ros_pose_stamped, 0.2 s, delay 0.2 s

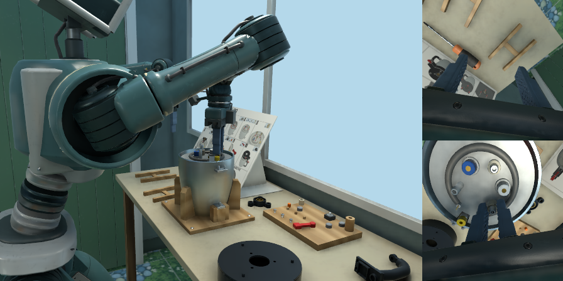R 395 17 974, -1 1 -100, 71 71 0, 15. L 346 333 986, 0 0 -100, -50 87 0, 72. Base. Camera -63 -829 1207, 45 87 -21, 89 -46 1
right_pose: {position: {x: 0.3945, y: 0.0169, z: 0.9738}, orientation: {x: -0.384, y: -0.923, z: -0.002, w: 0.006}}
right_gripper: {position: 0.0146}
left_pose: {position: {x: 0.3459, y: 0.3328, z: 0.9862}, orientation: {x: 0.257, y: -0.966, z: -0.002, w: 0.000}}
left_gripper: {position: 0.0722}
base: {forward: 0.0000, left: 0.0000, turn_left: 0.000}

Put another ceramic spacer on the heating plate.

right_pose: {position: {x: 0.3945, y: 0.0169, z: 0.9652}, orientation: {x: -0.384, y: -0.923, z: -0.002, w: 0.006}}
right_gripper: {position: 0.0099}
base: {forward: -0.0002, left: -0.0001, turn_left: 0.000}
